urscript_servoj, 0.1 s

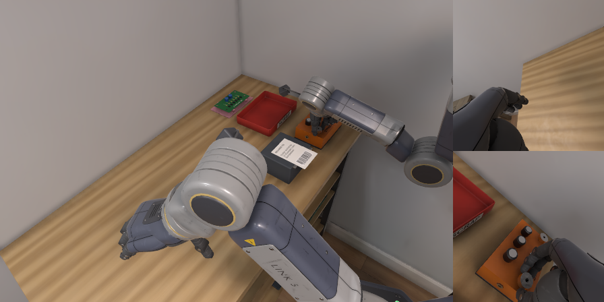R joints 24 6 -7 100 -38 -104 82, 337 -411 71, 0 0 -100, -33 -94 0, 22, tips 15 28 124, 24 65 125, 6 65 126, -10 40 66, -22 39 59. L joints -4 42 -3 99 -2 -104 6, 553 155 276, 0 0 -100, -100 0 0, 96, tips 15 12 123, 21 -106 124, 4 -106 125, -13 -107 122, -28 -104 102. Torso joints 698. Base. Camera 375 325 697, 26 -66 -71, -96 -28 -9
servoj([0.4130, 0.1004, -0.1153, 1.7490, -0.6571, -1.8193, 1.4332]) # right
rq_move(198) # right
set_thumb([0.015, 0.028, 0.124]) # right
set_index([0.024, 0.065, 0.125]) # right
set_middle([0.006, 0.065, 0.126]) # right
set_ring([-0.010, 0.040, 0.066]) # right
set_little([-0.022, 0.039, 0.059]) # right
servoj([-0.0669, 0.7261, -0.0591, 1.7277, -0.0365, -1.8107, 0.1038]) # left
rq_move(0) # left
set_thumb([0.015, 0.012, 0.123]) # left
set_index([0.021, -0.106, 0.124]) # left
set_middle([0.004, -0.106, 0.125]) # left
set_ring([-0.013, -0.107, 0.122]) # left
set_little([-0.028, -0.104, 0.102]) # left
set_torso([0.698])
set_base([0.000, 0.000, 0.0000])

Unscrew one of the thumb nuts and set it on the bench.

servoj([0.4163, 0.0906, -0.1149, 1.7606, -0.6558, -1.8011, 1.4047]) # right
rq_move(205) # right
set_thumb([0.015, 0.031, 0.124]) # right
set_index([0.023, 0.064, 0.125]) # right
set_middle([0.006, 0.064, 0.125]) # right
set_little([-0.021, 0.039, 0.059]) # right
set_base([0.000, 0.000, -0.0002])
